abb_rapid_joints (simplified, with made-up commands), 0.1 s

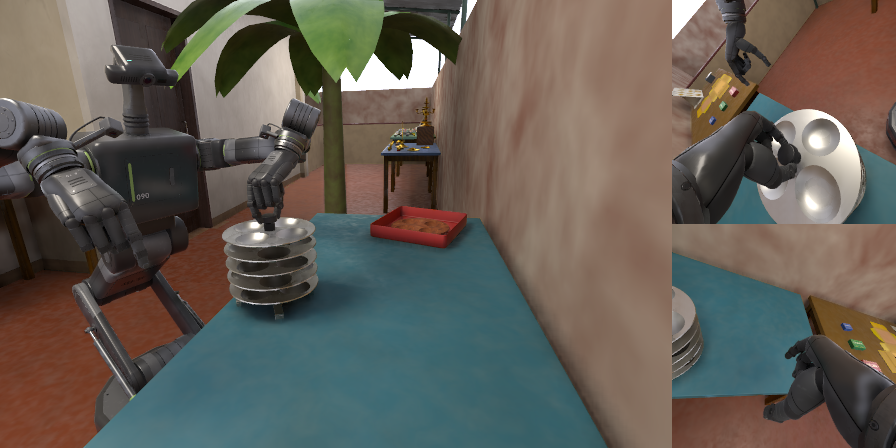R joints 105 60 -76 95 -99 72 -140, 590 -292 213, 0 21 -98, 100 0 0, 56, tips 15 -1 124, 15 95 125, 6 44 74, -10 40 66, -22 39 59. L joints 104 15 -75 60 112 -80 -45, 589 -3 202, 0 0 -100, 1 100 0, 17, tips 14 -25 124, 16 -69 125, 6 -45 63, -10 -42 56, -22 -42 51. Torso joints 176. Base. Camera 1155 -502 407, -58 76 -30, 80 60 -3
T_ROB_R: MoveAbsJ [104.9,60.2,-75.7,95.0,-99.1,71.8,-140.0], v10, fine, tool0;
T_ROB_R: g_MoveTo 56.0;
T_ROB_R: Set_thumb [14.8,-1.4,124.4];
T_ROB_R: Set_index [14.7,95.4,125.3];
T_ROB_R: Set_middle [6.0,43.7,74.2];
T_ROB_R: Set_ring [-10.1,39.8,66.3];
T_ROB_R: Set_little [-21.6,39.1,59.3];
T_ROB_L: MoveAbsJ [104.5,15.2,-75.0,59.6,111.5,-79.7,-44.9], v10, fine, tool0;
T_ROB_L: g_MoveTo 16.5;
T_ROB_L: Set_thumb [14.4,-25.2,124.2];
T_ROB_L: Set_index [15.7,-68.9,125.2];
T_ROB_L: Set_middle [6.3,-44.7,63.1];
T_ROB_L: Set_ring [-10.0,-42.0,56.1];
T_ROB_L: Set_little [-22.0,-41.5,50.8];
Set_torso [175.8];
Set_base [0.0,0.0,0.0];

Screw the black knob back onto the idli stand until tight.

T_ROB_R: MoveAbsJ [104.9,60.3,-75.7,95.0,-99.0,71.9,-140.0], v10, fine, tool0;
T_ROB_R: g_MoveTo 55.7;
T_ROB_R: Set_thumb [14.8,-1.6,124.3];
T_ROB_R: Set_index [14.2,94.7,125.3];
T_ROB_R: Set_middle [6.0,43.7,74.3];
T_ROB_R: Set_ring [-10.2,39.8,65.9];
T_ROB_R: Set_little [-21.4,39.1,58.7];
T_ROB_L: MoveAbsJ [104.4,8.8,-72.7,47.0,114.7,-90.5,-63.5], v600, fine, tool0;
T_ROB_L: g_MoveTo 3.0;
T_ROB_L: Set_thumb [14.4,-28.2,123.2];
T_ROB_L: Set_index [15.7,-65.9,124.2];
T_ROB_L: Set_middle [6.3,-44.8,63.1];
T_ROB_L: Set_ring [-10.5,-41.6,56.8];
T_ROB_L: Set_little [-21.3,-41.5,51.4];
